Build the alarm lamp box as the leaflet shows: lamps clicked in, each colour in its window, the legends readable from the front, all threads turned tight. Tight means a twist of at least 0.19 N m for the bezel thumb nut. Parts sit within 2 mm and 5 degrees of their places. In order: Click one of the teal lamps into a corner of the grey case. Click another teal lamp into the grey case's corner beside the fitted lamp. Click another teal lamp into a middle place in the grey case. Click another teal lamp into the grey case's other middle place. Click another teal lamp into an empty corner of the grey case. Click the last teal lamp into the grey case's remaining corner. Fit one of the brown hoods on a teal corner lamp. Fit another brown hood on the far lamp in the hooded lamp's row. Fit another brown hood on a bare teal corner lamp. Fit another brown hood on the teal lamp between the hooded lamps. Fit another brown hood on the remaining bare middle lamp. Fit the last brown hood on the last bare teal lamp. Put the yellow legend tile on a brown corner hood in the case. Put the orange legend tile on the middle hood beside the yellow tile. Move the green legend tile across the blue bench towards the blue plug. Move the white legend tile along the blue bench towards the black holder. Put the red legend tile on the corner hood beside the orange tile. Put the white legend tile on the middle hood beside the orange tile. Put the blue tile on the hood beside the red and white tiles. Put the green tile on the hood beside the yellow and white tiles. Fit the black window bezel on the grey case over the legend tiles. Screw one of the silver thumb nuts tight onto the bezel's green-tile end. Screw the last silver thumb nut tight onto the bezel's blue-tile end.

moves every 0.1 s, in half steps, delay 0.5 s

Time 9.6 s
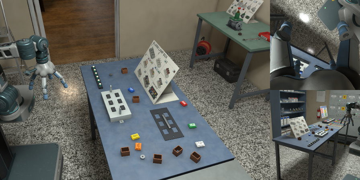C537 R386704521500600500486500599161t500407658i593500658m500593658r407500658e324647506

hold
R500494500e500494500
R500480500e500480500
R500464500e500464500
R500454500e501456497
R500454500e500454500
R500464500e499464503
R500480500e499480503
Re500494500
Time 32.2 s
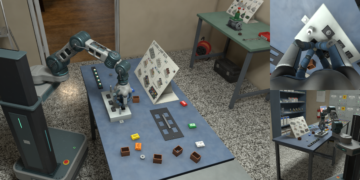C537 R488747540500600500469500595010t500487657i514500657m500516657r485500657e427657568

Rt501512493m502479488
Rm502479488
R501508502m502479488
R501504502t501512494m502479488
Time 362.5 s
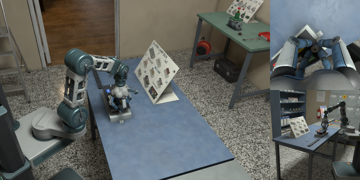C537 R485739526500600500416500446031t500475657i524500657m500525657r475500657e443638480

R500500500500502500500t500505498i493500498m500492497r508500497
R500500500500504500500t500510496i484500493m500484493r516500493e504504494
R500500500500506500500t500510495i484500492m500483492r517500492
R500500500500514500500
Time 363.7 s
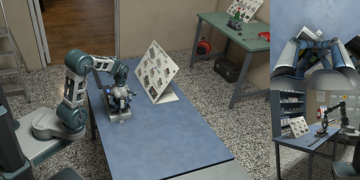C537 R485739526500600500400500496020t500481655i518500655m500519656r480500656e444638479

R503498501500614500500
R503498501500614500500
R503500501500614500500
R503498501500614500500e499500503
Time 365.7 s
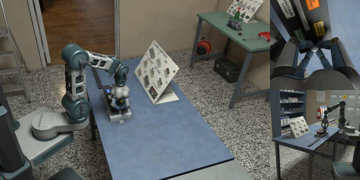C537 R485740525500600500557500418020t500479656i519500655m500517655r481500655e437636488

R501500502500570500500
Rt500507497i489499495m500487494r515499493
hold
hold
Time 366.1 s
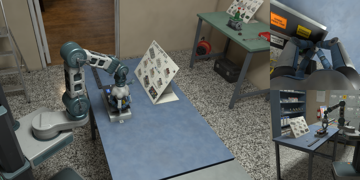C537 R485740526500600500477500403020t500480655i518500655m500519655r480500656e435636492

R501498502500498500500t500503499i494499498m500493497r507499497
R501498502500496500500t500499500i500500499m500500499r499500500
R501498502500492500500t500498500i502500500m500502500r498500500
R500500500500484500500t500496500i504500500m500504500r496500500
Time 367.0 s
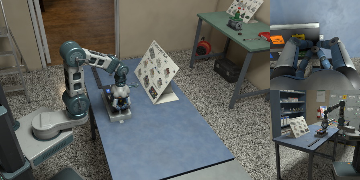C537 R485739526500600500454500411025t500478655i521500655m500522656r478500656e434636493

R500500500500388500500
R500500500500388500500t500499500e515500480
R499500498500386500500i502500500
R499500498500386500500r499500500
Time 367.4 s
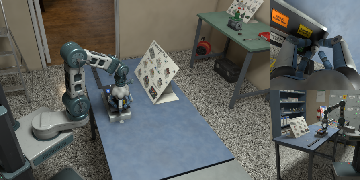C537 R486739526500600501525501403040t500471657i529500657m500530657r471500657e436636490

R500500500500388500500i501500500
R500500500500388500500
R500500500500386500500
R500500500500386500500
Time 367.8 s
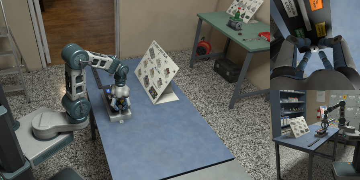C537 R486739526500600500588500453042t500470657i530500657m500530657r470500657e439636486

R500500500500386500500
R500500500500388500500
R500500500500388500500
R500500500500386500500
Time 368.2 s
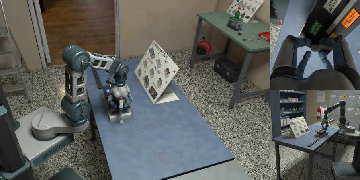C537 R486739526500600500594500534042t500470657i531500657m500530657r469500657e440637484

R500500500500386500500
R499500503500386500500r501500500
R498500501500386500500
R500500500500386500500
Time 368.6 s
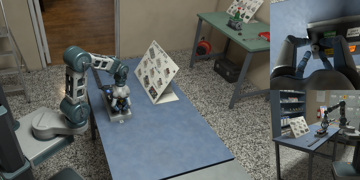C537 R486739526500600500539500592042t500470657i531500657m500530657r469500657e441637482

R500500500500388500500
R500500500502388499500
R500500500502386499500
R502500499500386500500
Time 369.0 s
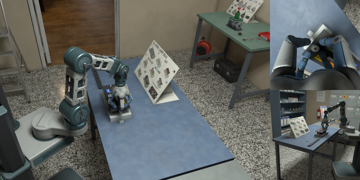C537 R485739526500600500458500591042t500470657i531500657m500530657r469500657e442637481

R500500500500386500500
R500500500500388500500
R500500500502394499500
R500502500502432499500
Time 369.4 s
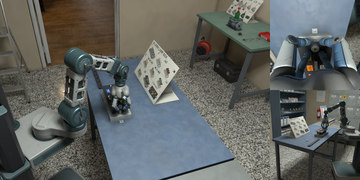C537 R486739526500600501405500530042t500470657i531500657m500530657r469500657e443638480

hold
R498500501
hold
hold
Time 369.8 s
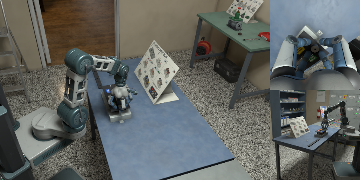C537 R486739526500600500413500451042t500470657i531500657m500530657r469500657e444638479

R500500500499502498500t500511500i489500500m500490500r512500500
R500500500499504498500
R500500500500506500500t500512500i488500500m500489500r512500500
R502502499500514500500t500503499i494500498m500495499r506500498
R502502499498548501500t500510495i484500492m500484492r516500491e504504498
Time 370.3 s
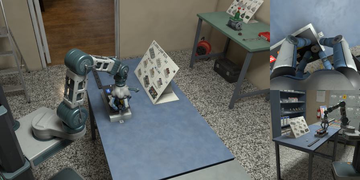C537 R485739526500600501419500442042t500470657i531500657m500530657r469500657e444638479

R502502499498586501500t500517490i474500484m500474484r527500483
R502500499500604500500t500519489i472500482m500472482r529500481
R502500499500608500500t500518490i473500483r529500482
R500500500500608500500t500514493i477500486m500475485r525500485
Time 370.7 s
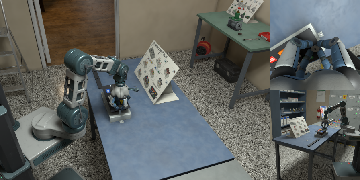C537 R485739526500600501417500445022t500481658i521500658m500521657r480500658e443638479

R500498500500608500500t500511494i481500489m500479488r521500488
R500500500500610500500t500513493i478500487m500476486r524500486
R499500503500610500500t500514492i475500484m500471482r527500483
R499500503500608500500t500513493i476500486m500473484r525500485
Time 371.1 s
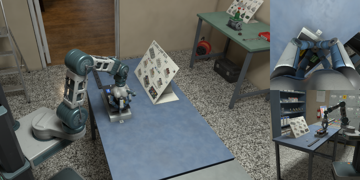C537 R486740526500600500400500502018t500483656i518500656m500520656r481500656e443638479

R501500502500608500500t500515492i474500484m500472483r526500484
R499500503501610502500t500515492i472501483m500470482
R500500500501610502500i471501482m500472482r526501484
R500500500500608500500i471501482e499500503
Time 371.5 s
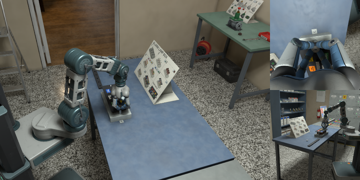C537 R486739526500600500430500572019t500483655i519500656m500520656r481500656e443638480

R499500503498608501500i470501481r524501485
R500500500500610500500
R499500503500610500500i471501482m500473483r524501485
R499500503500610500500t500517491i470501482
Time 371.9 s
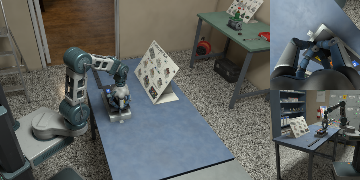C537 R486739526500600501501499600018t500483655i521500657m500520656r483500655e442637482

R501500502500610500500
R501500502500610500500
R502500504500608500500
R503500501500608500500e496498506
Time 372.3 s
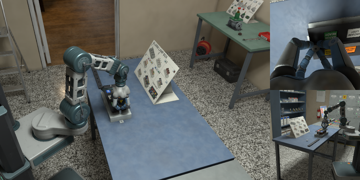C537 R486739526500600500571500570018t500482656i520500656m500519655r483500655e441637483

R503500501500610500500
R503500501500610500500t500518490m501474484
R503500501500610500500
R500500500500610500500i473500483m501475485r527500484
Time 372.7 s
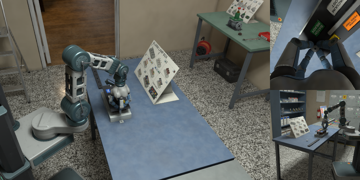C537 R485739526500600500600500500018t500481656i519500656m500519655r482500656e439636485

R500500500499610498500t500516492i478500487m501478488r525500486
R500500500499610498500t500517491i476500485m501476486r527500484
R500500500500602500500t500518490i475500484m501475484r529500482e492500511
R500500500500566500500t500516492i478500487m500477487r526500485
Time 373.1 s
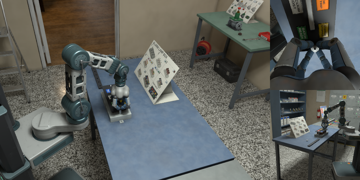C537 R485739526499600500571500430019t500481656i518500656m500518655r481500656e438636488

Rt500517491i476500485m500475485r527500483
Rt500518490i475500484m500474484r529500482
hold
hold
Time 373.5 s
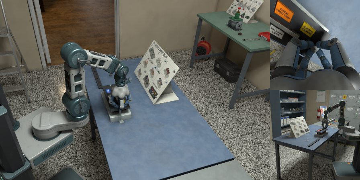C537 R485739526500600500501500400018t500482656i518500656m500519656r481500657e435636491

R500500500500522500500
R500500500500538500500
R500500500500530500500
Ri476499486m499474484
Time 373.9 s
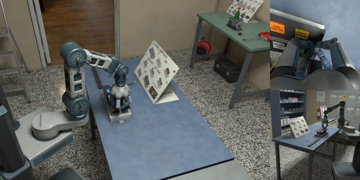C537 R486739526500600500483500402018t500482656i517500656m500519656r480500657e435636491

Ri476499486m499474484r530499481
hold
hold
R500500500499522498500t500517491i476499486m499474484
